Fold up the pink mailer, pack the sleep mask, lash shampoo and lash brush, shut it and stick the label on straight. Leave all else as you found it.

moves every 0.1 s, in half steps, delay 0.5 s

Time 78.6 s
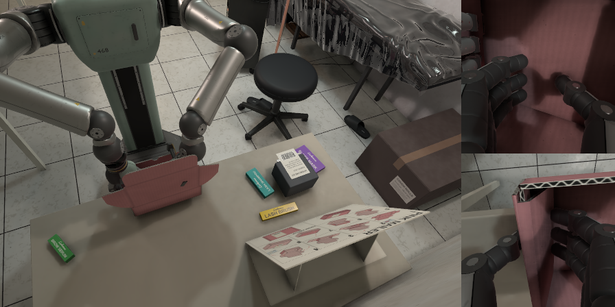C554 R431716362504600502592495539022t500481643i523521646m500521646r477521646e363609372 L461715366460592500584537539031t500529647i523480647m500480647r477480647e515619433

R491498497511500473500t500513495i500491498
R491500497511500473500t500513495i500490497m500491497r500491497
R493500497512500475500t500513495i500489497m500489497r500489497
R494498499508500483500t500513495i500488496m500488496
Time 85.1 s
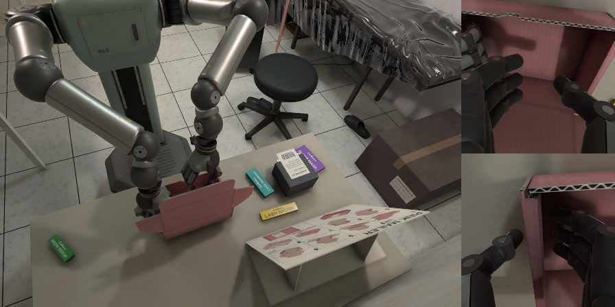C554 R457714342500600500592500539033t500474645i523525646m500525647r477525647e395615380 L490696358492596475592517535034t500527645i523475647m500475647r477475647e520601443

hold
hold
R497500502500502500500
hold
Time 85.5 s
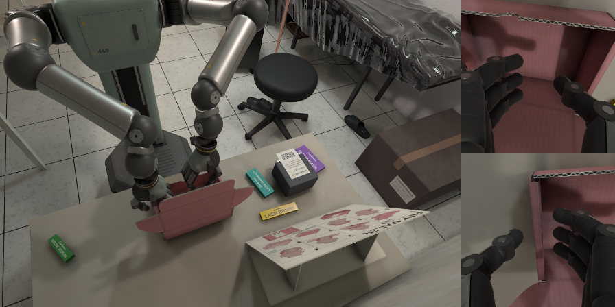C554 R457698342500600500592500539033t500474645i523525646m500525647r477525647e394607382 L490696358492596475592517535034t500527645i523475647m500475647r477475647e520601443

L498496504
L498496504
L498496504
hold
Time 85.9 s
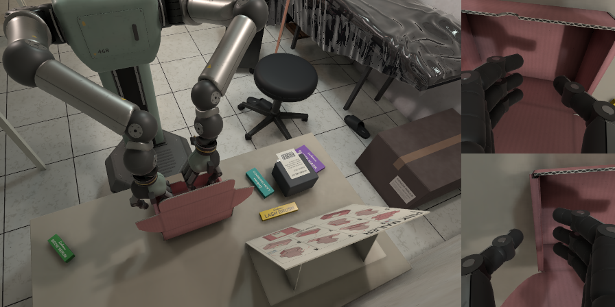C554 R457698342500600500592500539033t500474645i523525646m500525647r477525647e395607382 L490696357492596475592517535034t500527645i523475647m500475647r477475647e520602443

hold
R491496501 L502498506
R460486488t500504500i500497500m500496500r500496500e475484493 L529492531506500498500t500503500i500496499m500497499r500496499e509490516
R429476474t500503500i500499500m500498500r500498500 L560486559512500497500t500507500i500493499m500493499r500493499e521480534
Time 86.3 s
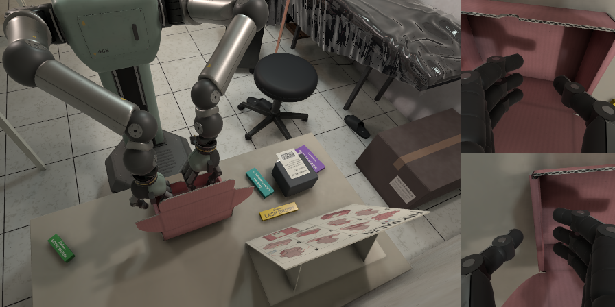C554 R457698342500600500592500538033t500474645i523525646m500525647r477525647e395607382 L490696358492596475592517535034t500527645i523475647m500475647r477475647e521601444

R410478467t500509497i500496499m500495498r500495498 L571488572514498495500t500510500i500490500m500490500r500490500e531488542
R407490467t500502500i500498500m500498500r500498500 L571494572514498495500t500511500i500490500m500490500r500490500e537508540
R407498464t500503499m500498500r500498500 L575498570514496495500m500493500
R410500465t500507498i500496499m500496499r500496499 L574500568515492497500i500496500
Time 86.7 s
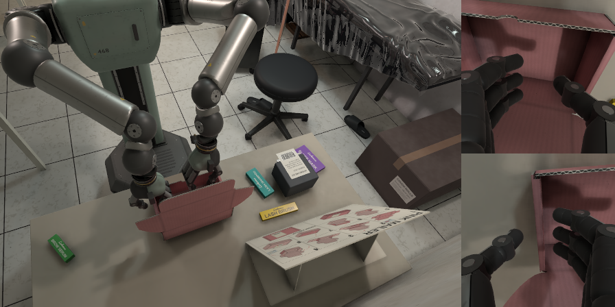C554 R451696340500600500592500538030t500475645i523524646m500523647r477523647e392605381 L495695362492597478592515536037t500528645i523473646m500474647r477474647e522600446

R406498462t500498501i500501500m500501500r500501500 L576500572515490497500r500498500
R407498464i500500501m500501501r500501501 L574498573514492495500t500501500
R409498466i500501501m500502501r500502501e449512489 L573496571514492495500
R415500468 L567498566514492495500
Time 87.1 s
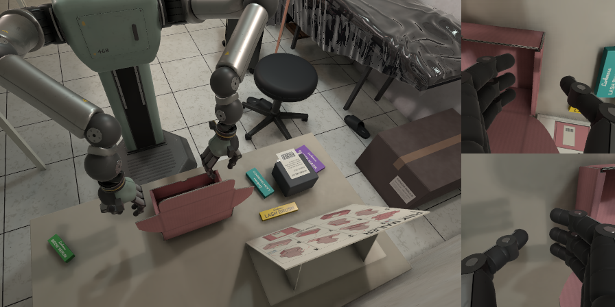C554 R434694333500600500592500538024t500479644i523522646m500521646r477521646e375601377 L509694376495599486592510539056t500537645i523464646m500464647r477464647e530599456

R446500481 L542500539509496496500
L513500515
hold
L498498501
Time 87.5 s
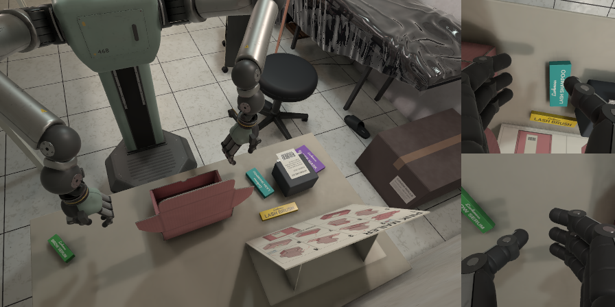C554 R412694323500600500592500538025t500478645i523521647m500521647r477521647e361601374 L528694394499600497589503546059t500539645i523462646m500463646r477462647e536599466

hold
hold
R498498504
L498498501
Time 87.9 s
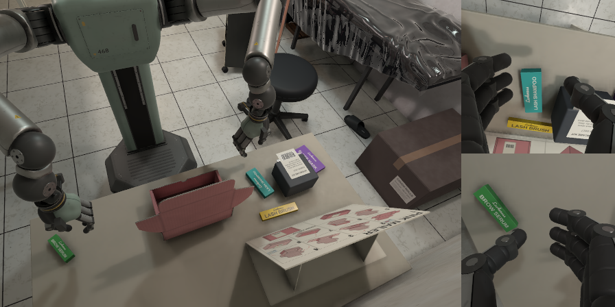C554 R407694321500600500592500538026t500477645i523521647m500521647r477521647e356601374 L532694398500600500588500547059t500539645i523462646m500462646r477462647e537599469

R498496504
hold
hold
hold
B503503500
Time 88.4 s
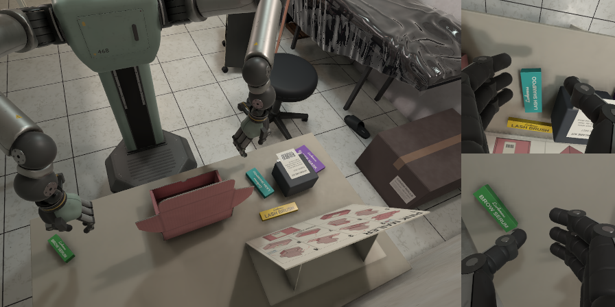C554 R407694322500600500592500538026t500477645i523521647m500521647r477521647e356601374 L532694397500600500588500547059t500539645i523462646m500462646r477462647e537599468

B513511500
B525521499
B534529499
L511508498 B539532499
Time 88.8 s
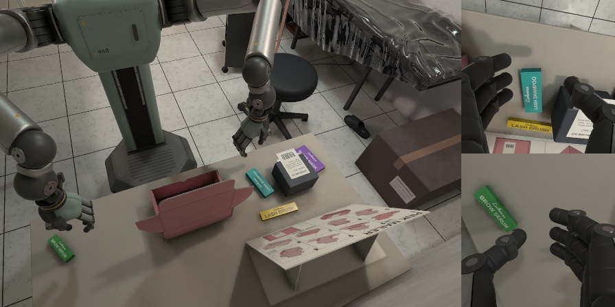C554 R407694322500600500592500538026t500477645i523521647m500521647r477521647e356601374 L532694397500600500588500547059t500539645i523462646m500462646r477462647e537599468

B536530499
R495496506500500500500 B529524499
R488494508 B517514499
hold
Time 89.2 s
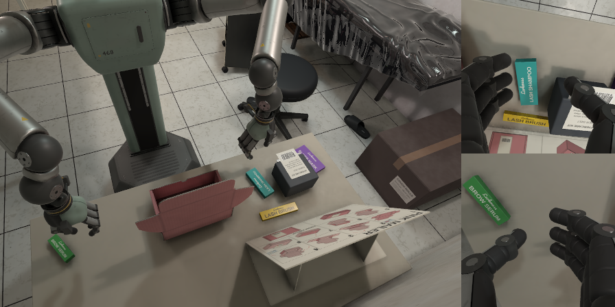C554 R417694316501600499592500538026t500477645i523521647m500521647r477521647e368601369 L542693392500600500588500547059t500539645i523462646m500462646r477462647e547599462

hold
hold
hold
hold
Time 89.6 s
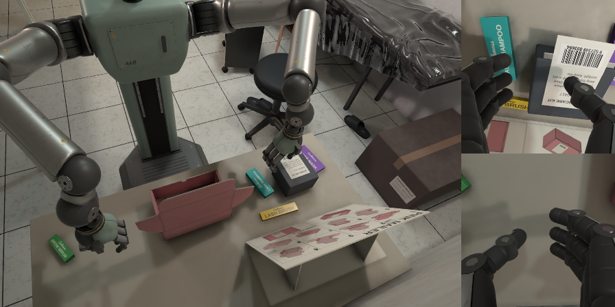C554 R434694308499600500593501538026t500477645i523521647m500521647r477521647e381601361 L559695383499600501589500547059t500539645i523462646m500462646r477462647e562599455

hold
hold
hold
hold
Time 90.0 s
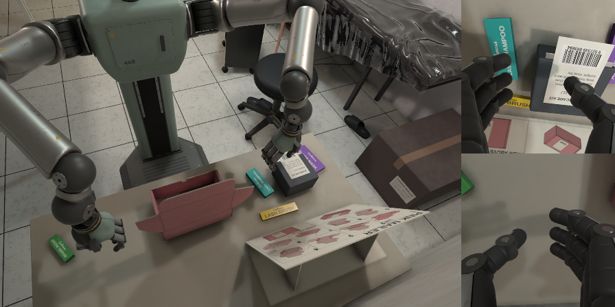C554 R431694309500600500593500538026t500477645i523521647m500521647r477521647e381601361 L556693384500600500589500546059t500539645i523462646m500462646r477462647e562599455

hold
L539500524500498500500t500503500i500497500m500497500r500497500
L576500547500496500500t500507500i500493500m500493500r500493500
L591498559500494500500t500510500i500490500m500490500r500490500
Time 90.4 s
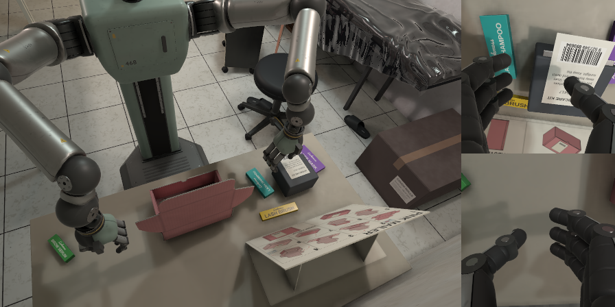C554 R432694309500600500593500538026t500477645i523521647m500521647r477521647e381601361 L557694384500600500589500546059t500539645i523462646m500462646r477462647e562599455

L591498559500494500500t500510500i500491500m500491500r500491500e519508545
L590498557500494500500m500494500r500494500e514504541
L585498553499494498500
L585510553501494497500
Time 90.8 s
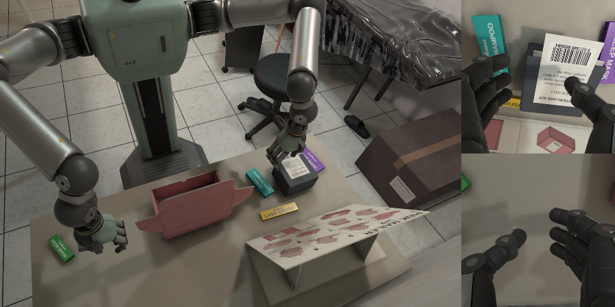C554 R432694308500600500593500538026t500477645i523521647m500521647r477521647e381601361 L565694388500600500588500548064t500542645i523460646m500460646r477460647e565600460

L581526551502494499500e516538520
L568552543e518554512
L551568535499496498500e516554506
L526548521
